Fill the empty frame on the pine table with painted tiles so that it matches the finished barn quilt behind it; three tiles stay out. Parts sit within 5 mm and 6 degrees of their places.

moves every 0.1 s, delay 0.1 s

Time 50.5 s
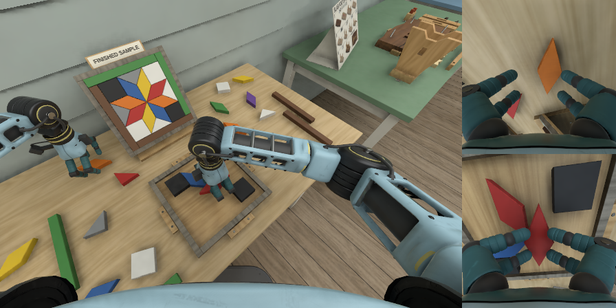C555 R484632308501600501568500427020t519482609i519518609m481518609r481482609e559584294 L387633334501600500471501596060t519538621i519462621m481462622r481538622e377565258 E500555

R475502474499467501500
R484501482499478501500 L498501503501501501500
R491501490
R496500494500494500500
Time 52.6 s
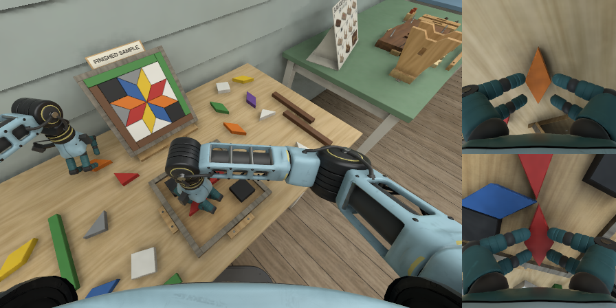C555 R477636301501600500588500453020t519482609i519518609m481518609r481482609e553584293 L385637336500600499472501596032t519524609i519476610m481475610r481524610e378567261 E500555

R501506500 L501505498t500499499i500502498m500502498r500498498
R501507500 L501504499t500499500i500501500m500501500r500499500
R501507499 L501504499
R501506499 L501504499
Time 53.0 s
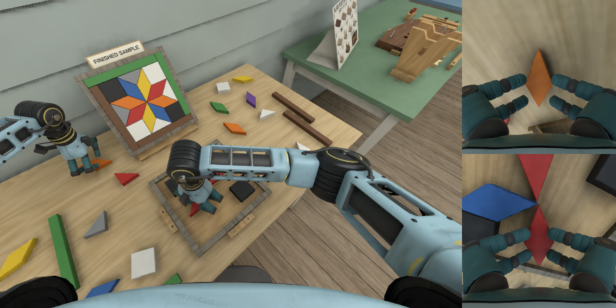C555 R477639302501600500588500453020t519482609i519518609m481518609r481482609e553585293 L385639336500600499472501596030t519523609i519477609m481477609r481523609e379568261 E500555

L501504499t500501500
L501504499
L501504499
L501503499
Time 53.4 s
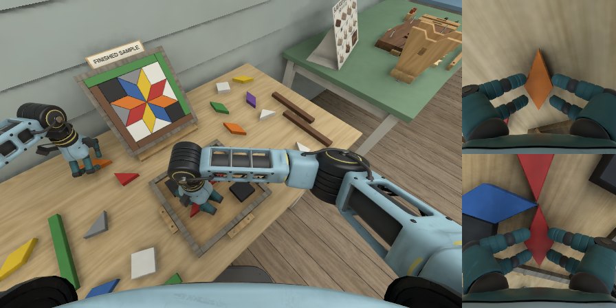C555 R477639302500600500588500453020t519482609i519518609m481518609r481482609e553585293 L385640336500600499472501596031t519524609i519477610m481477609r481523609e379568261 E500555

hold
hold
hold
R501500499500500501500i500494496r500505497 L501500498501499501500t500498500i500503500m500503500r500497500
Rt500502499i500497498m500497498r500502499 Lt500495500i500505500m500505500r500495500
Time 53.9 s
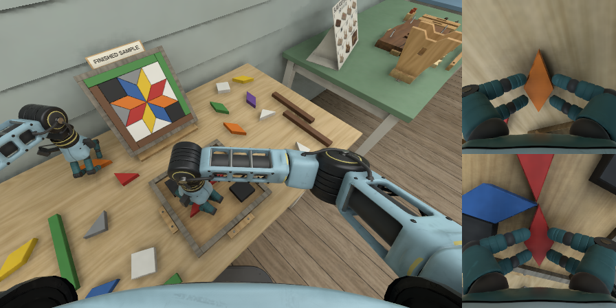C555 R477639302500600500588500453020t519482609i519518609m481518609r481482609e553585293 L385641336500600500472500596030t519524609i519477610m481477609r481523609e379569261 E500555

R501498499t500499500i500501500m500501500r500499500 Lt500495500i500505500m500505500r500495500
R501496499t500497500i500503500m500503500r500497500 Lt500495500i500505500m500505500r500495500
R501492499t500496500i500504500m500504500r500496500 Lt500499500i500501499m500501499r500499499
R502488499r500497500 Lt500499499i500503498m500503498r500497498
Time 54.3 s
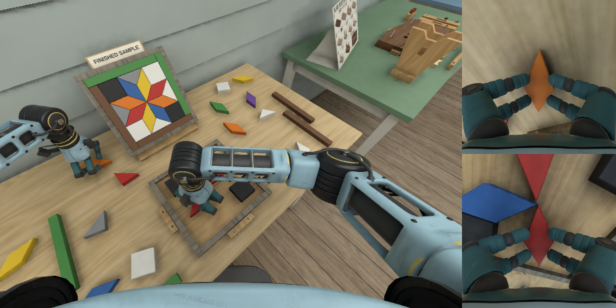C555 R477639301500600500588500453025t519479609i519520609m481521609r481479609e553585293 L385641335499600500471500596021t519519609i519481610m481481610r481519610e379568261 E500555

R508485500 L500498499t500498498i500504497m500504497r500496497
R517481500 L501496499
R532469501 L501492499t500497499i500504498m500504498r500495498
R547459502e543482508 L502489498i500505498m500505498
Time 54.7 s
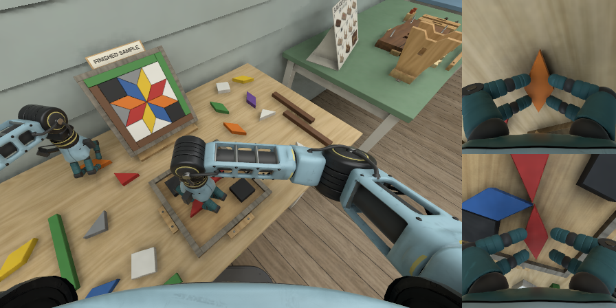C555 R481633302499600501588501453028t519478609i519522609m481522609r481478609e558583294 L385640335499600500471500596021t519519609i519482609m481482609r481518609e379568260 E500555

R562464502e558478505 L504484494t500496498i500506497m500506497r500494497
R573478503 L508481488
R579491503 L515479480
R582498503 L523480472
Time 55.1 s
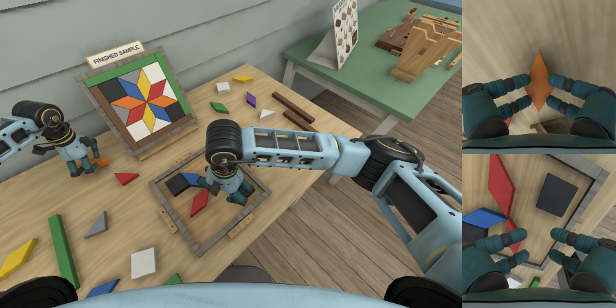C555 R502624303499600501588502453029t519478609i519522609m481522609r481478609e578578294 L386635332499600500471499596021t519519609i519482609m481482609r481518609e377565257 E500555

R581500502 L538486465
R581500502 L554492461
R580500502 L569497462
R581500503 L580499465
